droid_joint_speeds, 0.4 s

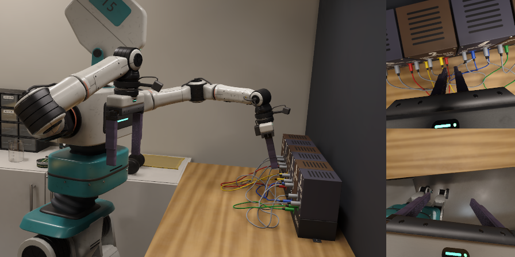R joints 113 57 -71 129 -54 110 -100, 280 -221 244, 0 0 -100, 0 -100 0, 128. L joints 107 56 -105 80 -90 77 -146, 589 402 123, 28 5 -96, 19 -98 0, 22. Torso joints 387. Base. Camera 849 -1320 552, -32 93 -18, 94 34 6

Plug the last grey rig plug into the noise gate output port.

[0.00, 0.00, 0.00, 0.00, 0.00, 0.00, 0.00, 0.00, 0.08, 0.29, 0.07, 0.18, 0.26, 0.50, -0.83, 0.83, 0.000, 0.000, 0.000, 0.000]
